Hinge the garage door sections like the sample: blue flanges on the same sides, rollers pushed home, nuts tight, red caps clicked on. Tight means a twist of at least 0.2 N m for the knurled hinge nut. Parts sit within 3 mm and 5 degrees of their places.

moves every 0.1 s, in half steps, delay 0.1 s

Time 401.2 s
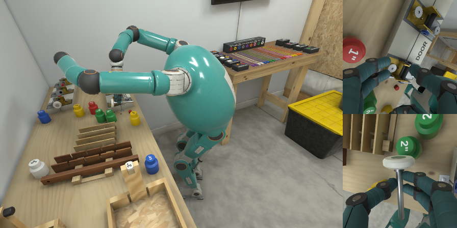C535 R424619458495591460446532578005t500489645i512511646m488511647e437554554 L389610484534587536558450564029t500523645i512478646m488477647e421568410

R502506496522440520500
R503506497521440517500
R503506497520440515500
R502506496520440515500
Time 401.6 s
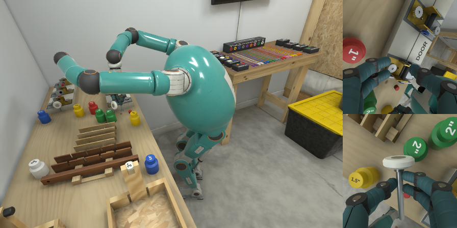C535 R425620457497596473414511550005t500489645i512511646m488511647e436555546 L389610484534587536558450564029t500523645i512478646m488477647e421567410

R502508496521438513500
R502506496520438510500t500515493i500487494e503504462
R503506499519438506500
R501506498520436504500
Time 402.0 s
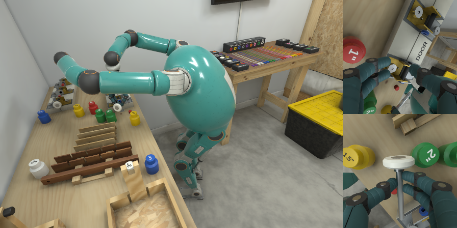C535 R425622457498599487400499507005t500489645i512511646m488511647e436557537 L389610484534587536558450564029t500523645i512478646m488477647e421568410

R502508496518438503500
R501524498514454502500
R500534500509470499500
R500524500504486500500
